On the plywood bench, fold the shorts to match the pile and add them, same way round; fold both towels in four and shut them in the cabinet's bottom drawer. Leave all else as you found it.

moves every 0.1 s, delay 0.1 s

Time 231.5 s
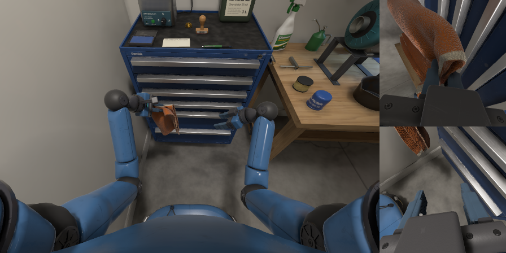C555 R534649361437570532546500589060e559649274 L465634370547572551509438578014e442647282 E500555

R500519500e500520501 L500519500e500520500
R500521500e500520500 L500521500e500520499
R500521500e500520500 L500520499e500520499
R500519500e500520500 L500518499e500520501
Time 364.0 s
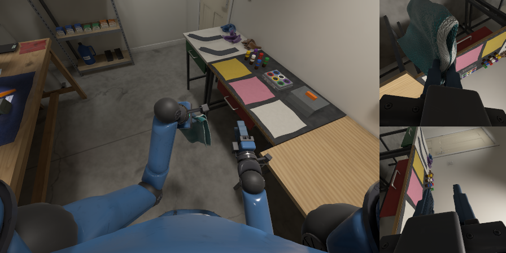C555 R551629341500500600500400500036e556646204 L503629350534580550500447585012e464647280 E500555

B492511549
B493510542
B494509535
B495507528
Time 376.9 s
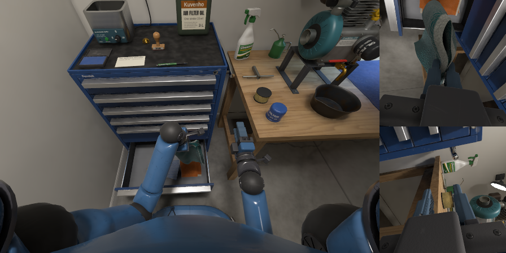C555 R550631341500500600500400500036e555646204 L497661335523593530495471595012e453653260 E500555

R500519500e500520500 L500519500e500520500
R500519500e500520500 L500519500e500520501
R500520500e500520500 L500520500e500520500
R500519500e500520500 L500518500e500520501
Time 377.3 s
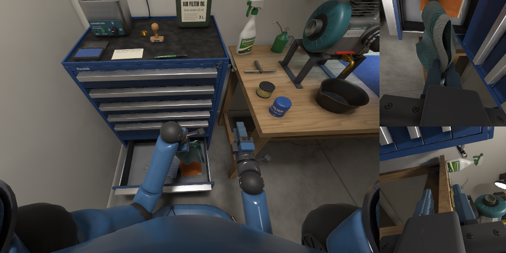C555 R550631341500500600500400500036e555646204 L497661335523593530495471595012e453653260 E500555

R500519500e500520500 L500518499e500520501
R500519500e500520500 L500519500e500520500
R500519500e500520500 L500520500e500520500
R500520500e500520500 L499520500e500520500
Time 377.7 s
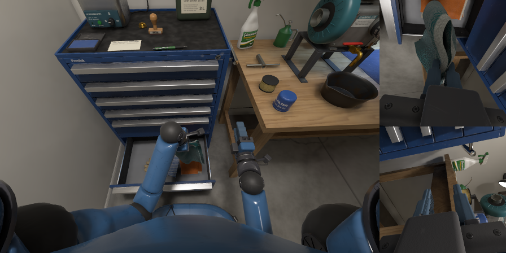C555 R550631341500500600500400500036e555646204 L497661335523593530495470595012e453653260 E500555

R500520500e500520500 L500520500e500520500
R500519500e500520500 L500519500e500520500
R500519500e501520500 L500519499e500520500
R500519500e501520500 L500519499e500520500
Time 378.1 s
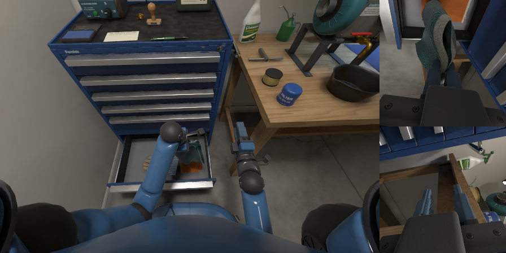C555 R550631341500500600500400500036e555646205 L497661335523593530495471595012e453653260 E500555

R499519500e500520500 L500519500e501520501
R500519500e500520500 L500518500e501520501
R500517500e500520500 L500517500e501519502
R500514500e500520501 L500514500e502519503
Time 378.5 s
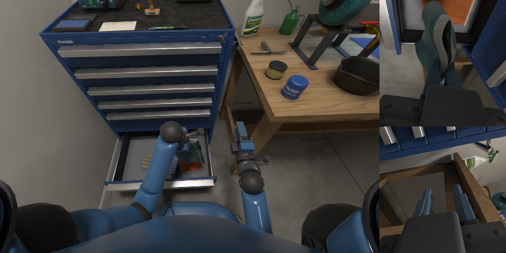C555 R550630342500500600500400500036e555646205 L497661335523593530495471595012e453653260 E500555

R500511500e500516501 L500510500e502515503
R500508500e500509500 L500507500e501509501
R500504499e500504499 L500504500e500504500
hold
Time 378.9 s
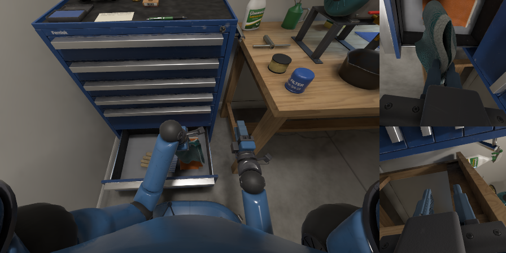C555 R550629342500500600500400500036e555646205 L497659335523593530495471595012e454653261 E500555

R500501500 L500501500
hold
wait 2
R500501500 L500501499
R500505500e500506500 L500505500e500506500
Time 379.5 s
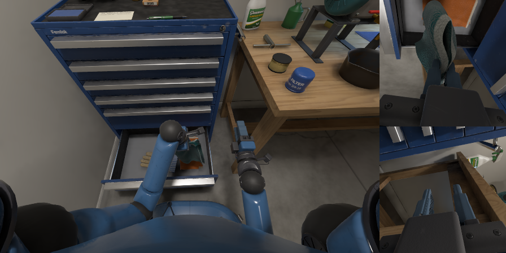C555 R550629341500500600500400500036e555646205 L497659335523593530495471595012e454653261 E500555

R500513500e500513500 L500513500e500513500
R500520500e500518499 L500520500e500519499
R500525500e500519498 L500525500e499521497
R500524500e500519499 L500524500e499521498
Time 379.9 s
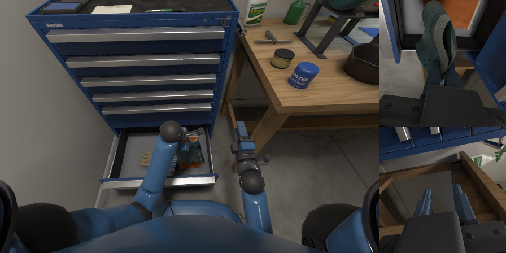C555 R550630341500500600500400500036e555645205 L497660335523593530495471595012e454652261 E500555

R500520500e500520500 L500520499e500520500
R500519500e500520500 L500519499e500520500
R500520500e500520500 L500519500e500520500
R500519500e500520500 L500518500e501520501
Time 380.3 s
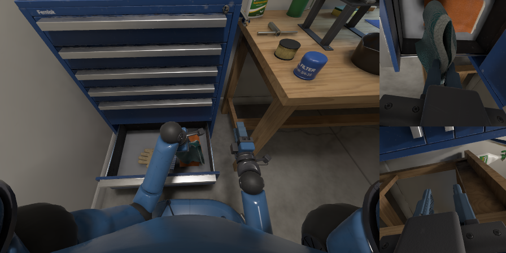C555 R550631342500500600500400500036e555645205 L497661335523593530495471595012e453652260 E500555

R500519500e500520500 L500519500e501520501
R500516500e500520501 L500517500e501519502
R500511500e500518501 L500511500e502517504
hold
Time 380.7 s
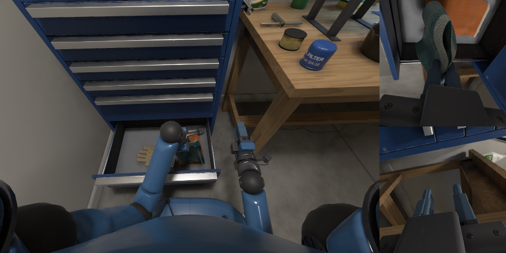C555 R550630341500500600500400500036e555645205 L497660335523593530495471595012e453652260 E500555

hold
hold
hold
hold
hold
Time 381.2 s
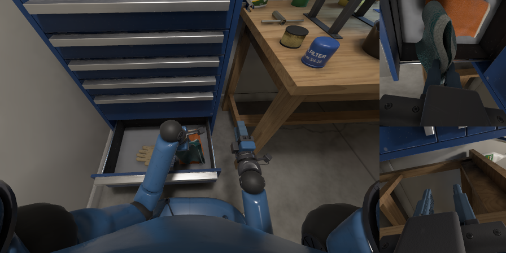C555 R550629342500500600500400500036e555646205 L497659335523593530495471595012e454653261 E500555

hold
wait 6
L499503500
L499507500499500500500
L499512501498500500500
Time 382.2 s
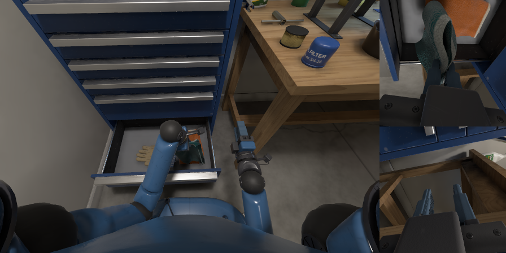C555 R550629342500500600500400500036e555646205 L497660335523593530495471595012e454653261 E500555

L499515502497499500500
L499516504497499500500
L499516507497500500500
L499515511497500500500
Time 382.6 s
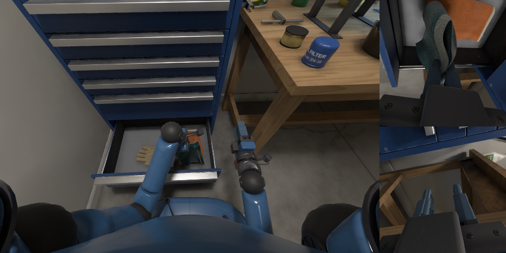C555 R550629342500500600500400500036e555646205 L497666336522594527494474596012e453653260 E500555

L500513515497500500500
L500512516
L500511516498500499500
L499511516
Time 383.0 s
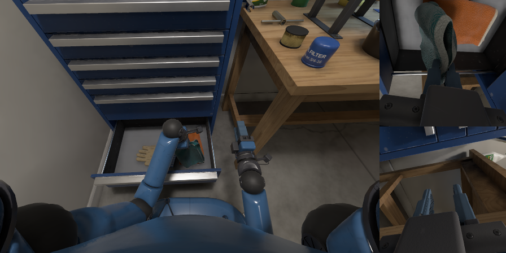C555 R550629342500500600500400500036e555646205 L496672343522595524495477597012e454652263 E500555

L499510517498500499500
L500511516498500499500
L500511516498500499500
L500512515
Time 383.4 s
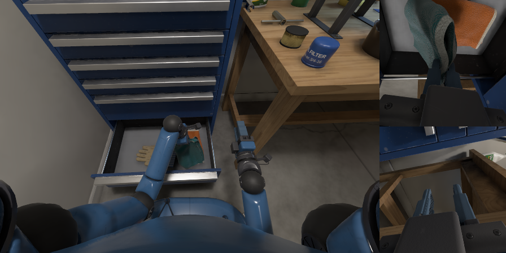C555 R550629342500500600500400500036e555646205 L496678350524595521494480598012e455651269 E500555

L500512515499500499500
L499512515
L499513515
L500513515499500499500
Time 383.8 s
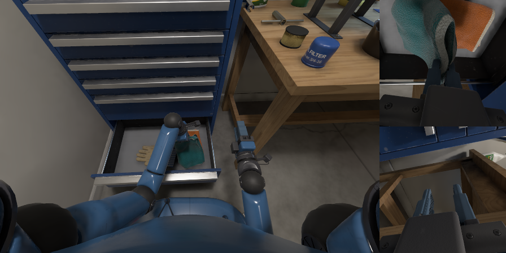C555 R550629342500500600500400500036e555646205 L496683357525595519494481598012e455650273 E500555

L500513514
L499514513
L499514513
L500514514
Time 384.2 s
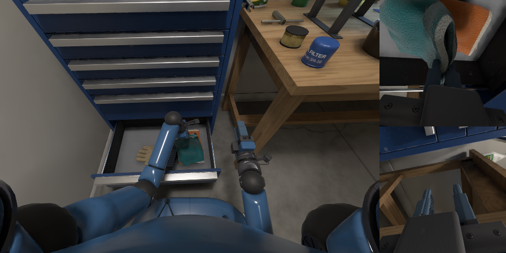C555 R550629342500500600500400500036e555646205 L496690363526595519494482598012e456648278 E500555

L500514513499500499500
L500515512
L500515512501500499500
L500516512
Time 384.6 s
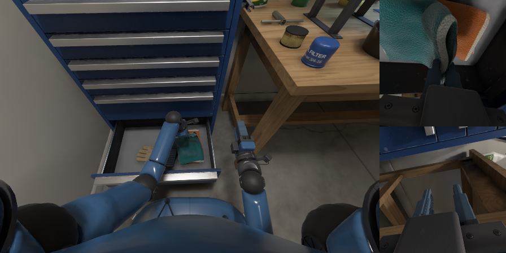C555 R550629342500500600500400500036e555646205 L496696369527595518495483598012e457646283 E500555

L500516512
L499516512500500499500
L499516511
L500516510501500499500
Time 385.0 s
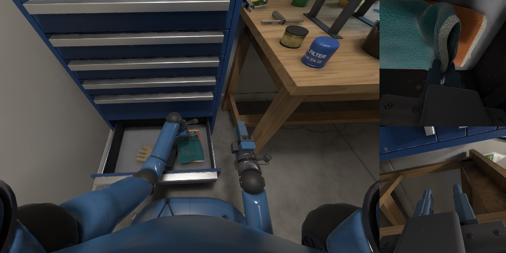C555 R550629342500500600500400500036e555646205 L496704375528594519494482598012e457643287 E500555

L500516510502500498500
L500515509502500498500
L500513508502500499500
L500510506501500499500
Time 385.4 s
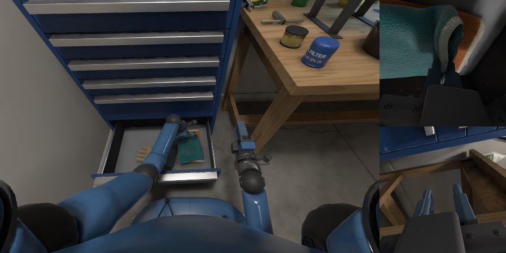C555 R550629342500500600500400500036e555646205 L496711379530593521494479598012e458641291 E500555

L499507503501500499500
L499503502
hold
hold
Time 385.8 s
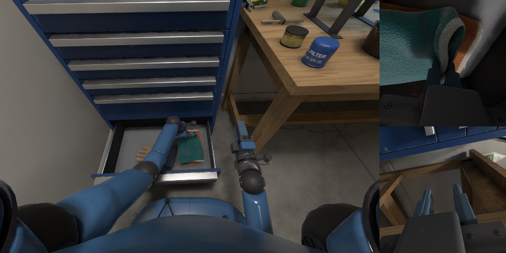C555 R550629342500500600500400500036e555646205 L496715381531592523494477597012e458640293 E500555

hold
hold
L500500500500500500516
hold
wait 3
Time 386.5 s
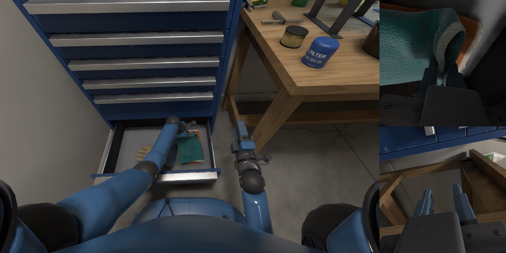C555 R550629342500500600500400500036e555646205 L496715381531592523494477597027e458640293 E500555

hold
L500500501501500500506
L501499502502500500500
L501499504504500500513
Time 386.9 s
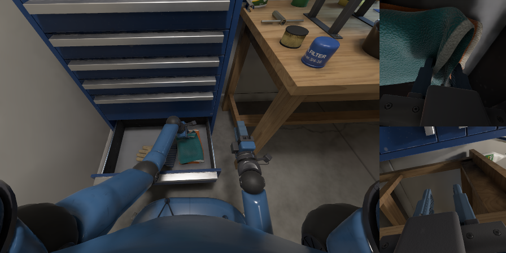C555 R550629342500500600500400500036e555646205 L496715382531592524494477597034e458640293 E500555

L500499507507500501500
L500499509508500501507
L501499510509500500500
L501499510510500500500
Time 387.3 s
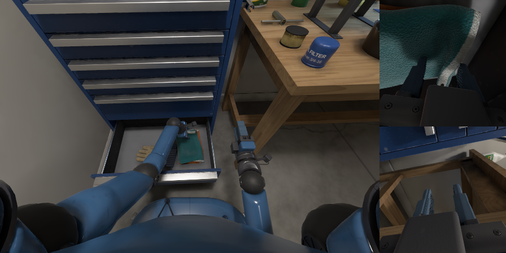C555 R550629342500500600500400500036e555646205 L496714385530589533494467594054e458641291 E500555

L501499509511500500500
L502498508511501500500
L502498508510501500500
L502498509510500500500
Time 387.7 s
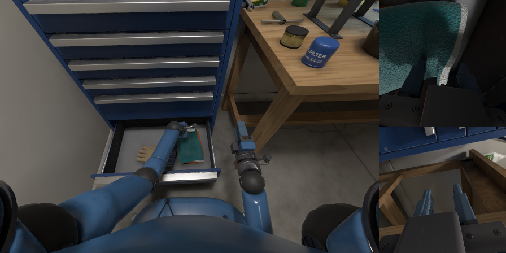C555 R550629342500500600500400500036e555646205 L497714389531583547495452588054e457643288 E500555

L502499509510500500500
L502499509509500500492
L501499509507500500500
L502500510507500500486
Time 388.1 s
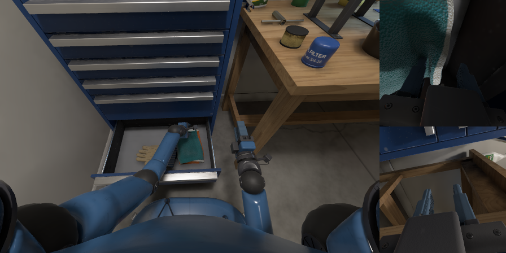C555 R550629342500500600500400500036e555646205 L498713393531575558495440580054e458644286 E500555

L502500511507500500500
L502501510506500501481
L502500509506500501500
L502500507505500500497
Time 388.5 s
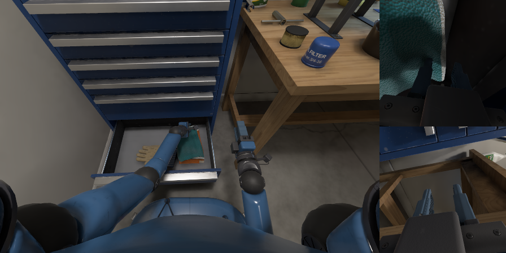C555 R550629342500500600500400500036e555646205 L498714398530570565496433574035e459642288 E500555

L502501505503500500500
L501500503502500500500
L500500502
hold
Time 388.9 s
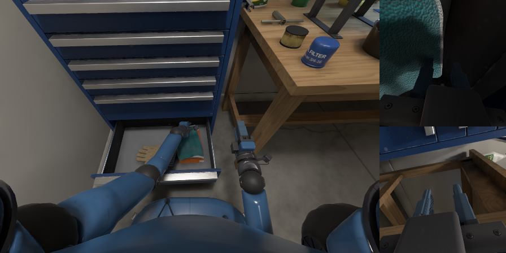C555 R550629342500500600500400500036e555646205 L499714400530567568496429571032e459641290 E500555

hold
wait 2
L500498500502500500500
L500496500504500500500
L501494499505501499500
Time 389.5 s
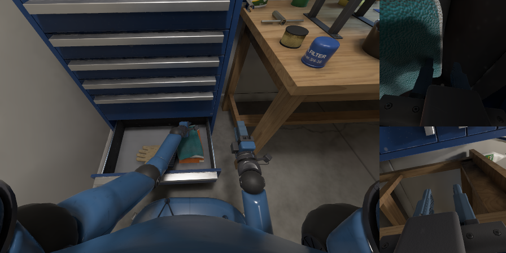C555 R550629342500500600500400500036e555646205 L499714400530566569496429570032e459641290 E500555

L501492497506502499500
L500490494506501499500
L500488489503500499497
L500487481499500500497
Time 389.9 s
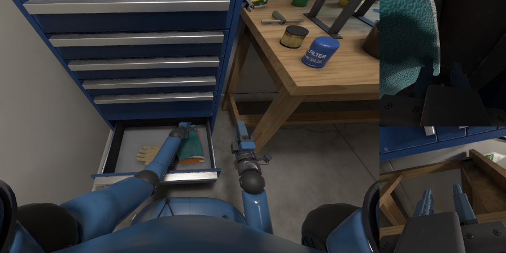C555 R550629342500500600500400500036e555646205 L499710398532560574496423564032e458644285 E500555

L500487475497499501496
L500486475496499501500
L500485477495498501497
L500484478495498502500
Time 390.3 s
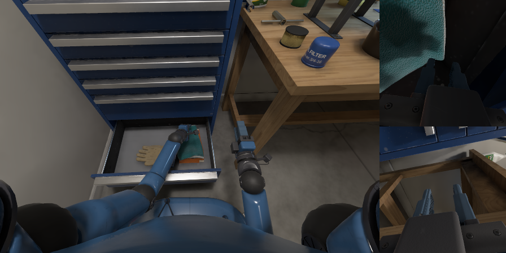C555 R550629342500500600500400500036e555646205 L499704388531562572496425566028e455650273 E500555

L500483479495498502500
L499482480495498502500
L499482480495498502496
L499482481496498502500
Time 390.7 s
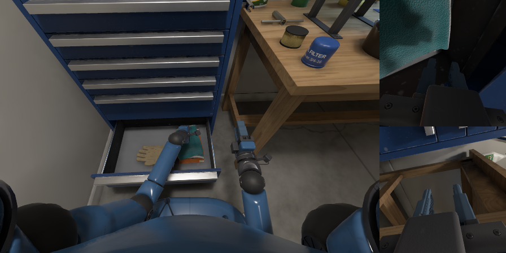C555 R550629342500500600500400500036e555646205 L499696379526569568496431572025e453652265 E500555

L499480483498497502500
L498480484499497503500
L498479484499498503497
L498479484498498503500
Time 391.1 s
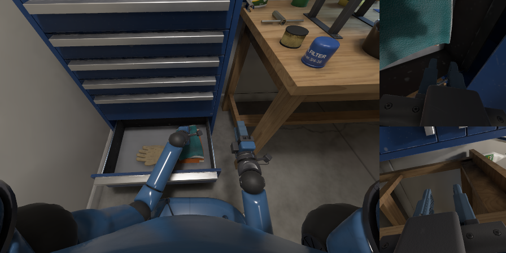C555 R550629342500500600500400500036e555646205 L498688371521572566495433574021e452653260 E500555

L497478485499497503500
L497477486499497503500
L497477486499498503497
L497478488499498503500
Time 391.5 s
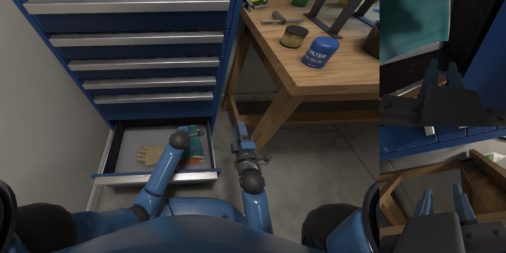C555 R550629342500500600500400500036e555646205 L497678364515574565495435575018e452654257 E500555

L497481490499498502500
L498485493499498502500
L498490496
L499495498
